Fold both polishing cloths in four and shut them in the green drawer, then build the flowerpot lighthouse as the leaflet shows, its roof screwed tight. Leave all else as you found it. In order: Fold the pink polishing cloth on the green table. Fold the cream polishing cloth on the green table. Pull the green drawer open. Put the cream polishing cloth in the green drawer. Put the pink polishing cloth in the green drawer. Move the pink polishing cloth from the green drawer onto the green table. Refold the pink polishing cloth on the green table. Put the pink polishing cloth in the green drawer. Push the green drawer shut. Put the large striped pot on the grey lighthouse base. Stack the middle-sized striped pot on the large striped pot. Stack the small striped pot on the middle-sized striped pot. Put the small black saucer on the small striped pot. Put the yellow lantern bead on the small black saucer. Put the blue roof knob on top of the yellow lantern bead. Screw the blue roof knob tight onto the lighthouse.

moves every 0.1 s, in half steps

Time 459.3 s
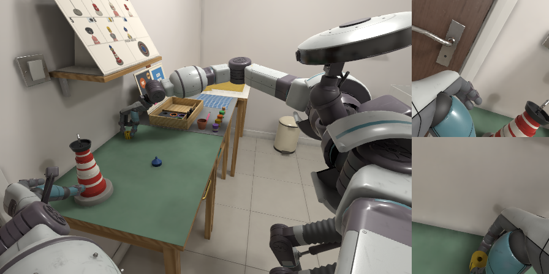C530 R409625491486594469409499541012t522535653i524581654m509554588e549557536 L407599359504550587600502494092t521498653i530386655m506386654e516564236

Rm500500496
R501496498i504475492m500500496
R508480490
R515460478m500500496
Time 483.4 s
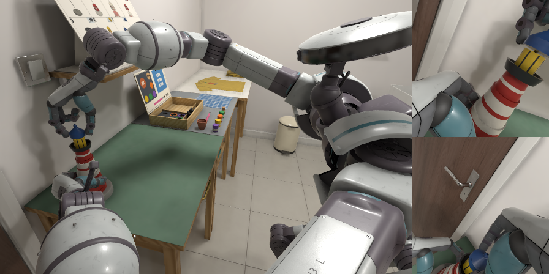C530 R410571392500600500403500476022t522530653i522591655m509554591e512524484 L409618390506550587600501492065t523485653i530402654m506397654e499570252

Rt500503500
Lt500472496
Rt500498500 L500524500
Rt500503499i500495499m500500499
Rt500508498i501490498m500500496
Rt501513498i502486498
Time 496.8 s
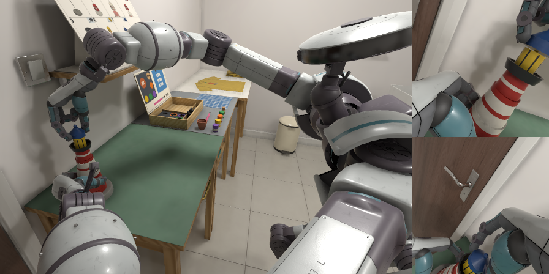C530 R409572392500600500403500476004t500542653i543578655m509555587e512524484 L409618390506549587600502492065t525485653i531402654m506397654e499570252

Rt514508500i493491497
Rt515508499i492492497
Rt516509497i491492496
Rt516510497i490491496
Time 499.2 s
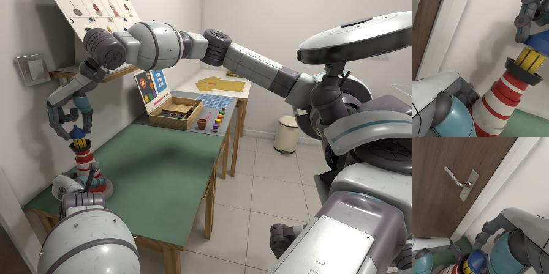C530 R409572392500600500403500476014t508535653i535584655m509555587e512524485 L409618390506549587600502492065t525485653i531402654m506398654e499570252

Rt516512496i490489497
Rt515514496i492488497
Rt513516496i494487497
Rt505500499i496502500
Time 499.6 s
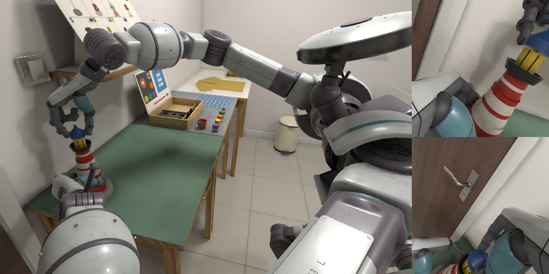C530 R409572392500600500403500476020t521531654i523587655m509555587e512524485 L409618390506549587600502492065t525485653i531402654m506398654e499570252

Rt502497499i498505500
Rt500496499i500506500
Rt494498500i506504500
Rt485502500i514499500
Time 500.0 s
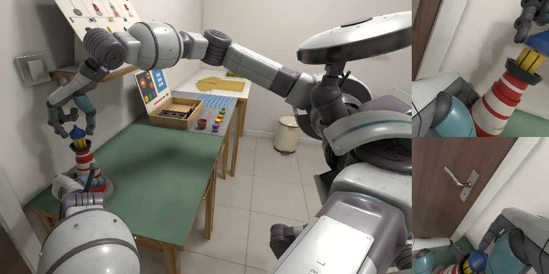C530 R409572392500600500403500476026t519528653i525593655m509555587e512524484 L409618390506549587600502492065t525485653i531402654m506398654e499570252

R496504501t478508500i520492500
Rt480512500i519489500
Rt490512500i510489500
Rt503514500i500487499
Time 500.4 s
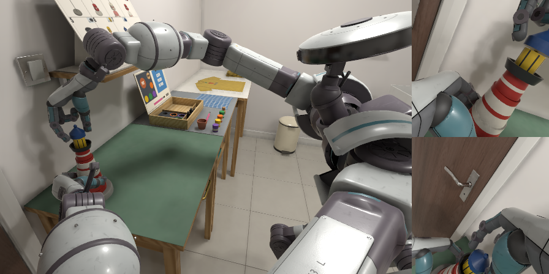C530 R409572392500600500403500476009t497539653i546582655m509555587e512524484 L409618390506549587600502492065t525485653i531402654m506398654e499570252

Rt511516500i492485497
Rt514510500
Ri493491497
Rt514508499i493491497
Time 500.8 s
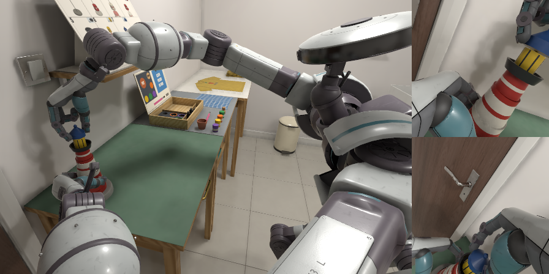C530 R409572392500600500403500476006t502541653i542579655m509555587e512524484 L409618390506549587600502492065t525485653i531402654m506398654e499570252

Rt514508498i491492496
Rt515509497i490492496
Rt517510497i490491496
Rt517511497i490490497
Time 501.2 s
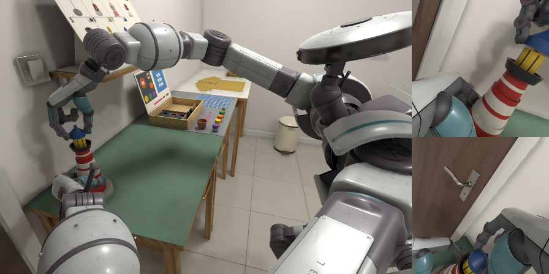C530 R409572392500600500403500476015t510534653i533585655m509555587e512525485 L409618390506549587600502492065t525485653i531402654m506398654e499570252

Rt516513496i491488497
Rt514515496i493487497
Rt506500499i494502500
Rt503498499i497504500
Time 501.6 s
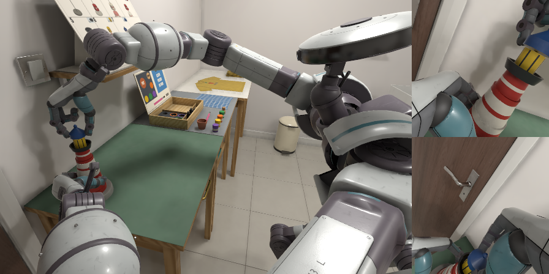C530 R409572392500600500403500476021t520530653i522588655m509555587e512525485 L409618390506549587600502492065t525485653i531402654m506398654e499570252

Rt501496499i499506500
Rt498497500i503504500
Rt489500500i511501500
Rt481506500i519495500
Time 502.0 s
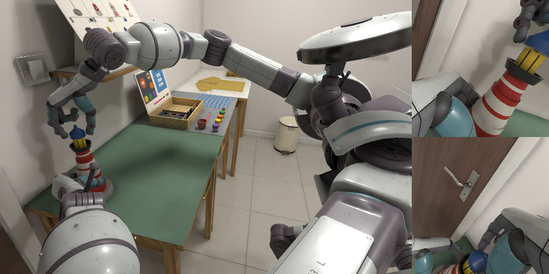C530 R409572392500600500403500476026t515528653i529593655m509555587e512524484 L409618390506549587600502492065t525485653i531402654m506398654e499570252

Rt479511500i521490500
Rt486512500i514489500
Rt498513500i503488499
Rt508516499i494486497
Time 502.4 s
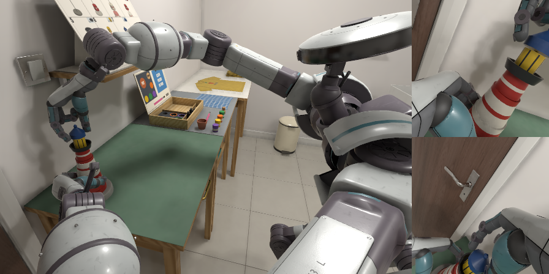C530 R409572392500600500403500476006t499541653i545579655m509556587e512524484 L409618390506549587600502492065t525485653i531402654m506398654e499570252

Rt512516499i491485496
Rt513509500i493490497
Rt513508500i493491498
Rt514508499i492492497
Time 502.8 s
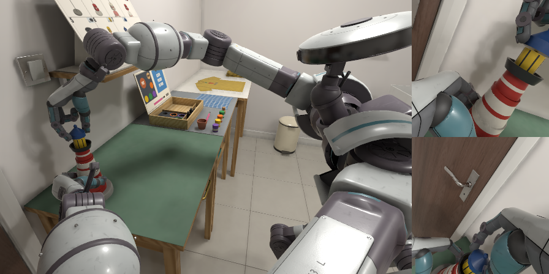C530 R409572392500600500403500476007t502540654i541580655m509555587e512524485 L409618390506549587600502492065t525485653i531402654m506398654e499570252

Rt515509498i491492497
Rt516510497i490491496
Rt517511496i490490496
Rt517513496i491489497
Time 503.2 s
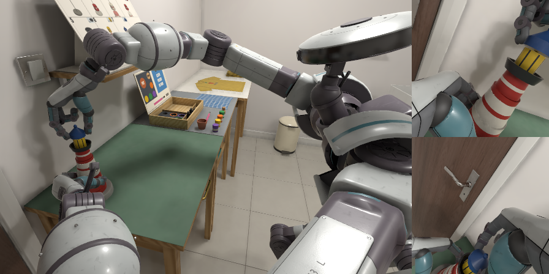C530 R409572392500600500403500476017t512533654i530586655m509555587e512525485 L409618390506549587600502492065t525485653i531402654m506398654e499570252

Rt515515496i492488497
Rt512516495
Rt504499499i496503500
Rt501496499i499506500
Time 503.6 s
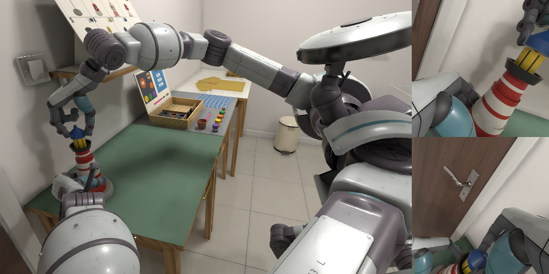C530 R409572392500600500403500476021t521530653i522589655m509555587e512525485 L409618390506549587600502492065t525485653i531402654m506398654e499570252

Rt499496499i501506500
Rt493499500i508503500
Rt484503500i516497500
Rt478509500i520491500
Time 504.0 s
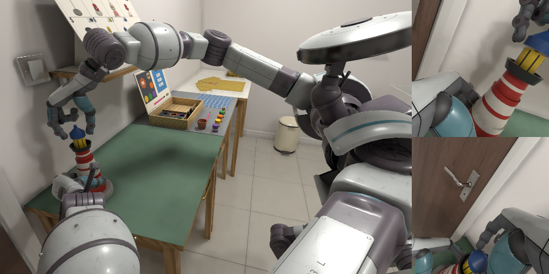C530 R409572392500600500403500476024t511529653i534591655m509555587e512524484 L409618390506549587600502492065t525485653i531402654m506398654e499570252

Rt481511499i517489500
Rt492513499i507489499
Rt505514500i498487498
Rt512516500i492485497
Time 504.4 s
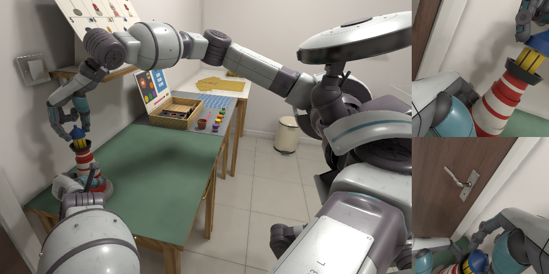C530 R409572392500600500403500476004t499542653i544578654m509555587e512524484 L409618390506549587600502492065t525485653i531402654m506398654e499570252

R496504501t514509501i493489498
Rt513508500i493491497
Rt514508499i493491497
Rt514508498i491491496
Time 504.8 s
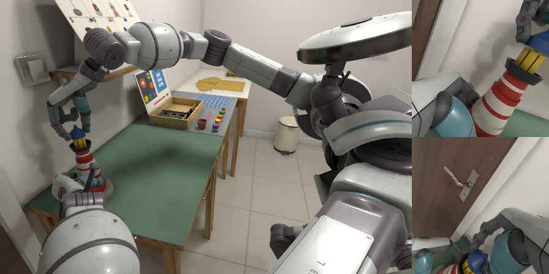C530 R409572392500600500403500476008t503540653i541580655m509555587e512524485 L409618390506549587600502492065t525485653i531402654m506398654e499570252

Rt516509497i490491496
Rt517510497i490491496
Rt517512496i490490496
Rt516514496i491488497
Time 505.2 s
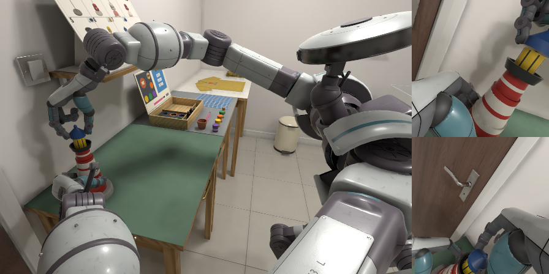C530 R409572392500600500403500476018t514533653i529587654m509555587e512525485 L409618390506549587600502492065t525485653i531402654m506398654e499570252

Rt514515496i493487497
Rt506500499i495502500
Rt502497499i498504500
Rt501496499i500506500
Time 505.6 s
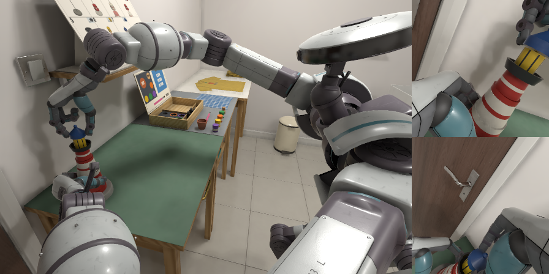C530 R409572392500600500403500476023t521530653i522590654m509555587e512525485 L409618390506549587600502492065t525485653i531402654m506398654e499570252

Rt496497500i504504500
Rt487501500i512500500
R496504501t479507500i519493500
Rt479512500i520489500
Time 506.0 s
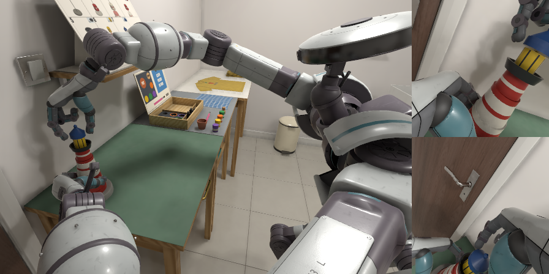C530 R409572392500600500403500476021t505531653i537589655m509555587e512524484 L409618390506549587600502492065t525485653i531402654m506398654e499570252

Rt488512500i512489500
Rt500513500i501488499
Rt510515499i494486497
Rt512515499i492485496
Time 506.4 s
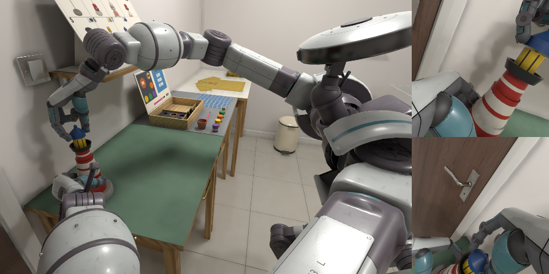C530 R409572392500600500403500476004t500543653i544578654m509555587e512524484 L409618390506549587600502492065t525485653i531402654m506398654e499570252

Rt513508500i493490497
Rt513507500i492491498
Rt515507499i492492497
Rt516508498i491492497
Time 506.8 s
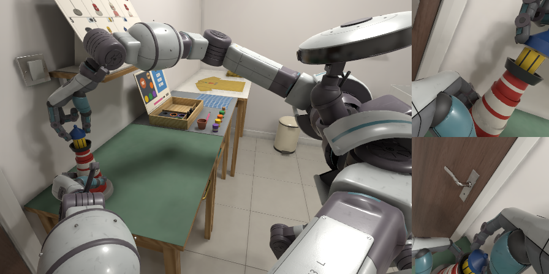C530 R409572392500600500403500476010t504538653i539581655m509555587e512525485 L409618390506549587600502492065t525485653i531402654m506398654e499570252

Rt516510497i490491496
Rt517511496i490490496
Rt516513496i491489497
Rt514515496i492487497
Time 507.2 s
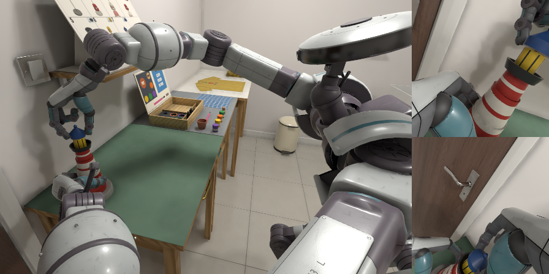C530 R409572392500600500403500476019t516532653i528587655m509555587e512525485 L409618390506549587600502492065t525485653i531402654m506398654e499570252

Rt512516495i495487497
Rt504498499i496503500
Rt501496499i499506500
Rt498496499i502506500
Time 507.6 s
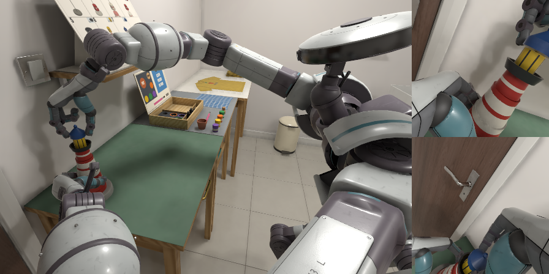C530 R409572392500600500403500476024t521529653i522591655m509555587e512525485 L409618390506549587600502492065t525485653i531402654m506398654e499570252

Rt491499500i509502500
Rt482504500i517496500
Rt478510500i521490500
Rt484512500i516489500
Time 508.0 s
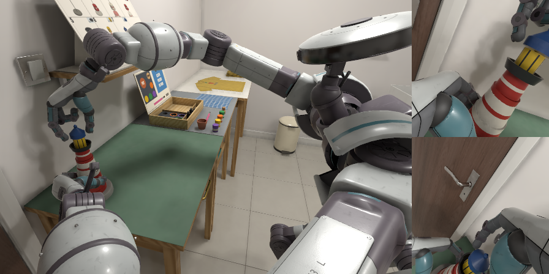C530 R409572392500600500403500476018t501533653i542587655m509555587e512524484 L409618390506549587600502492065t525485653i531402654m506398654e499570252

Rt495513500i506489499
Rt507515500i496487498
Rt512516499i491485496
Rt513509500i493490497
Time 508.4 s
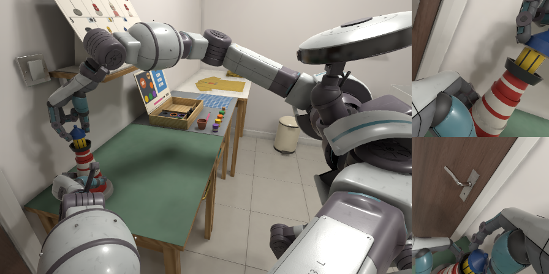C530 R409572392500600500403500476004t500543653i543578654m509555587e512524485 L409618390506549587600502492065t525485653i531402654m506398654e499570252

Rt513508500i493491498
Rt514508499i492491497
Rt515508498i491492497
Rt516509497i490491496
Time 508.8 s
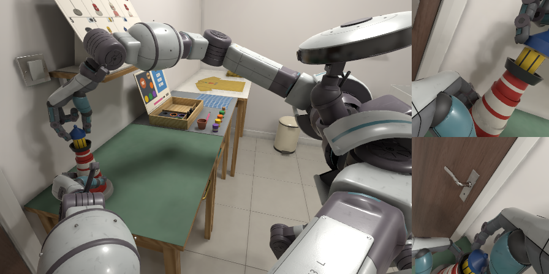C530 R409572392500600500403500476011t506537653i538583655m509555587e512525485 L409618390506549587600502492065t525485653i531402654m506398654e499570252

Rt517510496i490491496
Rt516513496i490489497
Rt515514496i492488497
Rt512516496i494487497
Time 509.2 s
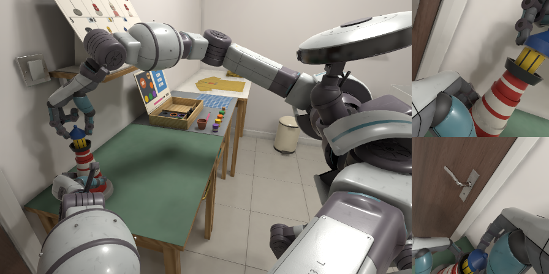C530 R409572392500600500403500476019t518532654i525587655m509555587e512525485 L409618390506549587600502492065t525485653i531402654m506398654e499570252

Rt505500499i496502500
Rt502497499i498505500
Rt500496499i500506500
Rt495498500i506504500
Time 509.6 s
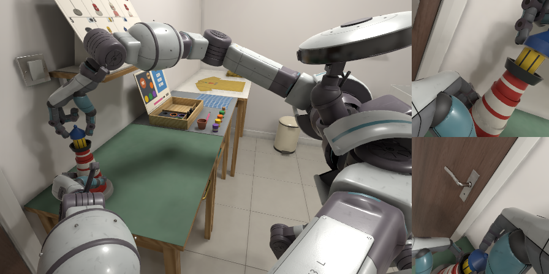C530 R409572392500600500403500476025t521528653i522592655m509555587e512525485 L409618390506549587600502492065t525485653i531402654m506398654e499570252

Rt485502500i514499500
Rt479508500i521492500
Rt480512499i519489500
Rt490512500i510489500
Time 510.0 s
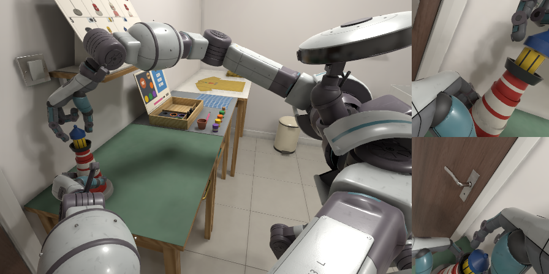C530 R409572392500600500403500476014t499536653i545585655m509555587e512524484 L409618390506549587600502492065t525485653i531402654m506398654e499570252

Rt502514500i499487499
Rt511515500i492485497
Rt514510500
Rt513508500i493491497
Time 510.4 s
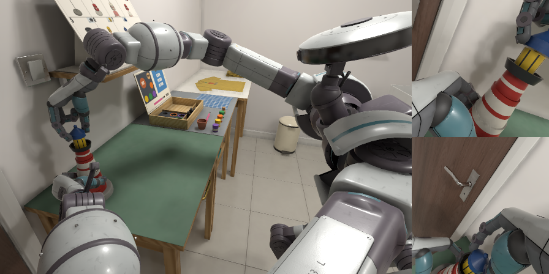C530 R409572392500600500403500476005t501542653i543578655m509555587e512525485 L409618390506549587600502492065t525485653i531402654m506398654e499570252

Rt514508500i493491497
Rt514508498i491491496
Rt515509497i490491496
Rt516510496i489491496
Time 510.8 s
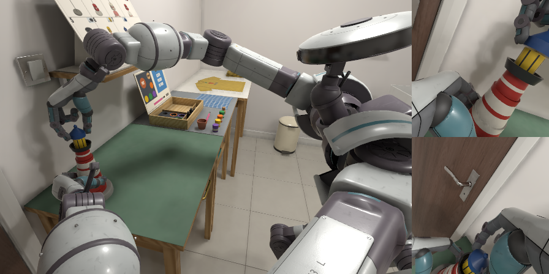C530 R409572392500600500403500476013t507536653i536584655m509555587e512525485 L409618390506549587600502492065t525485653i531402654m506398654e499570252

Rt516511496i490490496
Rt516513496i492488497
Rt514515496i493487497
Rt506500499i494502500
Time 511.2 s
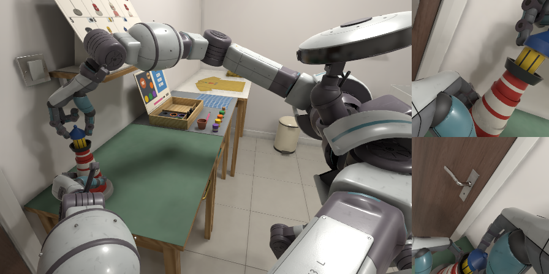C530 R409572392500600500403500476019t520532653i523588655m509555587e512525485 L409618390506549587600502492065t525485653i531402654m506398654e499570252

Rt503498499i497504500
Rt501496499i500506500
Rt498497500i503504500
Rt489500500i511501500
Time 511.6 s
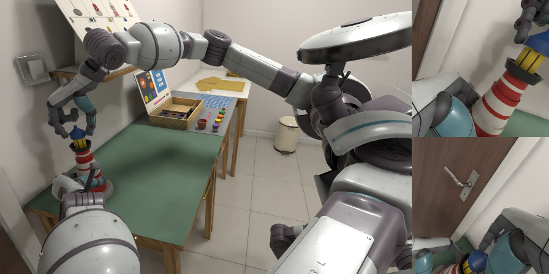C530 R409572392500600500403500476026t520528653i524593655m509555587e512524485 L409618390506549587600502492065t525485653i531402654m506398654e499570252

Rt481506500i519495500
Rt478511500i520490500
Rt486512500i514489500
Rt498513500i503488499
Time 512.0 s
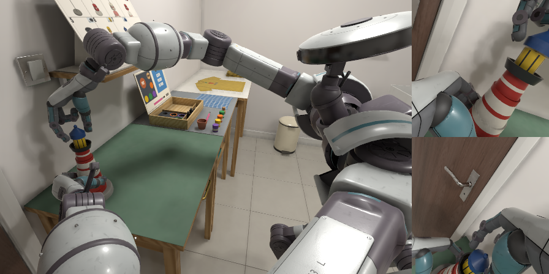C530 R409572392500600500403500476011t497537653i546583655m509555587e512524484 L409618390506549587600502492065t525485653i531402654m506398654e499570252

Rt509515499i495486497
Rt512515499i491485496
Rt513509500i493490498
Rt513508500i493491498
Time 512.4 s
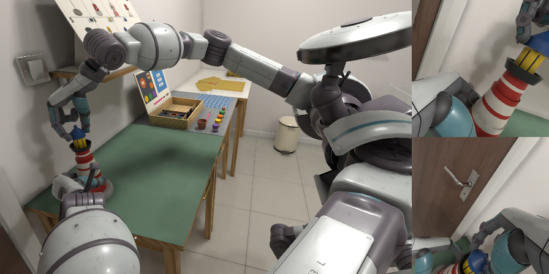C530 R409572392500600500403500476005t501542653i542579655m509555587e512525485 L409618390506549587600502492065t525485653i531402654m506398654e499570252

Rt514507499i492492497
Rt515508498i491491496
Rt516509497i490491496
Rt517511496i490490496
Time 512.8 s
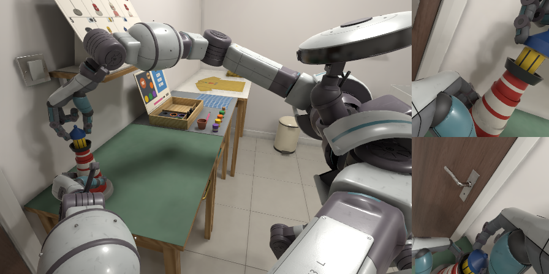C530 R409572392500600500403500476014t509535653i534584655m509555587e512525485 L409618390506549587600502492065t525485653i531402654m506398654e499570252

Rt516513496i490489497
Rt515514496i492488497
Ri495487497
Rt504499499i496503500
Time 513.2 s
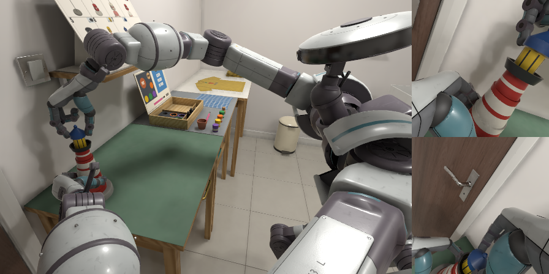C530 R409572392500600500403500476020t521531654i523587655m509555587e512525485 L409618390506549587600502492065t525485653i531402654m506398654e499570252

Rt501496499i498506500
Ri501506500
Rt493498500i507503500
Rt484503500i516497500
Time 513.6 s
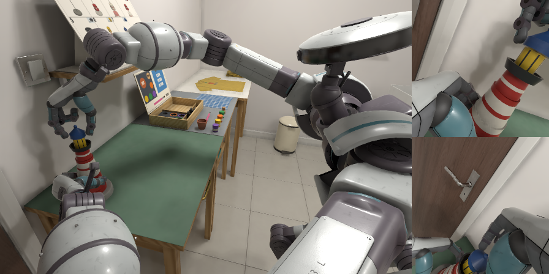C530 R409572392500600500403500476026t518528653i526593655m509555587e512524484 L409618390506549587600502492065t525485653i531402654m506398654e499571252

Rt478509500i520491500
Rt481512499i518489500
Rt493513500i508489500
Rt505514500i498487498
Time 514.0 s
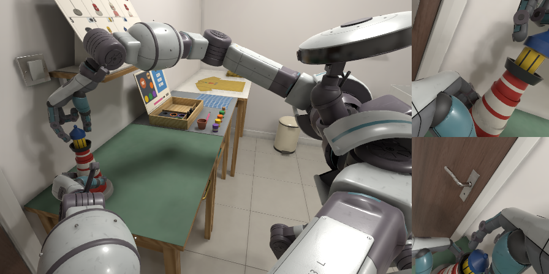C530 R409572392500600500403500476008t497540653i546581655m509555587e512524484 L409618390506549587600502492065t525485653i531402654m506398654e499570252

Rt512516500i492485497
Rt513509500i492489497
R496504499t513508500i493491497
Rt514507499i492491497
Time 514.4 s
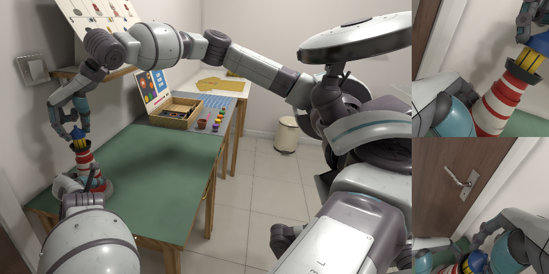C530 R409572392500600500403500476007t502540653i542579655m509555587e512525484 L409618390506549587600502492065t525485653i531402654m506398654e499570252

Rt515508498i492492496
Rt516509497i491492496
Rt517510497i490491497
Rt517512496i490490497
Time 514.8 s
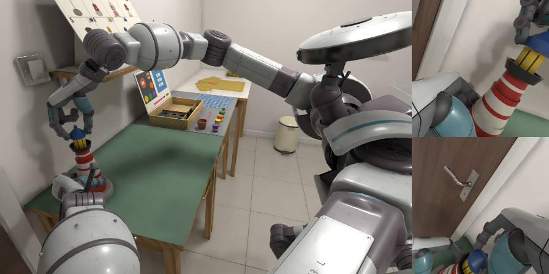C530 R409572392500600500403500476016t511534653i533585655m509555587e512525485 L409618390506549587600502492065t525485653i531402654m506398654e499570252

Rt516514496i491489497
Rt513516496i493487497
Rt506500499i495503500
Rt503498499i497505500
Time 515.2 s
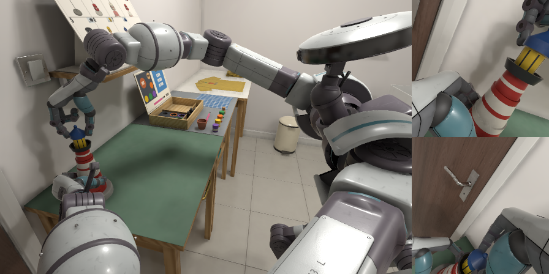C530 R409572392500600500403500476021t520530653i522589655m509555587e512525485 L409618390506549587600502492065t525485653i531402654m506398654e499570252

Rt501496499i499506500
Rt496498500i504504500
Rt488501500i513500500
Rt480507500i520494500
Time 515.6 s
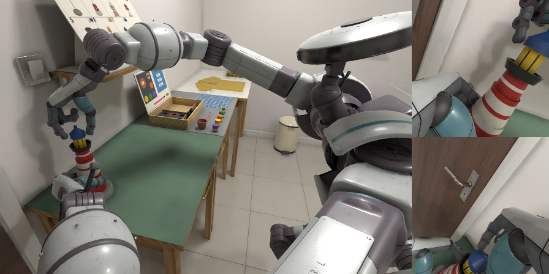C530 R409572392500600500403500476025t514529653i530592655m509555587e512525484 L409618390506549587600502492065t525485653i531402654m506398654e499571252

Rt479511500i520489500
R496504501t487512500i511489500
Rt500513500i501488499
Rt510516499i493485497
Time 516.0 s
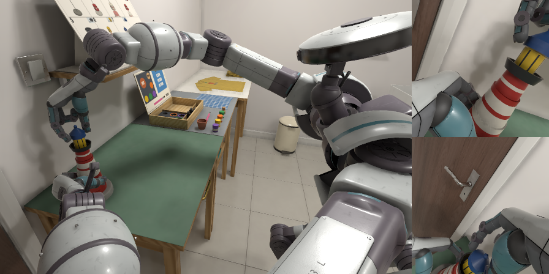C530 R409572392500600500403500476006t499541653i544579655m509555587e512525484 L409618390506549587600502492065t525485653i531402654m506398654e499571252

Rt512515499i492485496
Rt513509500i493490497
Rt514508500i493491497
Rt515507499i492492497
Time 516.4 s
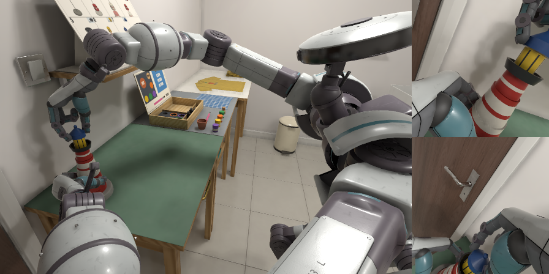C530 R409572392500600500403500476007t503540653i541580655m509555587e512525485 L409618390506549587600502492065t525485653i531402654m506398654e499570252

Rt516508498i491492497
Rt516509497i490491496
Rt517511496i490490496
Rt516513496i491489497
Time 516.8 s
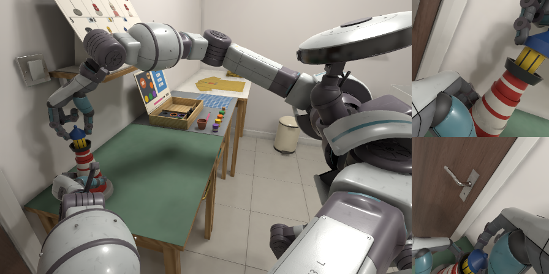C530 R409572392500600500403500476017t513533653i530586655m509555587e512525485 L409618390506549587600502492065t525485653i531402654m506398654e499570252

Rt514515496i492488497
Rt512516495
Rt504499499i496504500
Rt502496499i499506500
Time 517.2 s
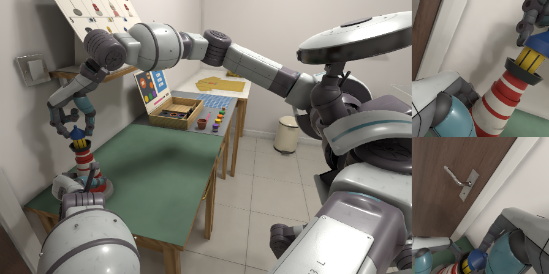C530 R409572392500600500403500476021t521530653i522589655m509555587e512525485 L409618390506549587600502492065t525485653i531402654m506398654e499570252

Rt498496499i502506500
Rt491499500i509503500
Rt482504500i517496500
Rt478510500i521491500
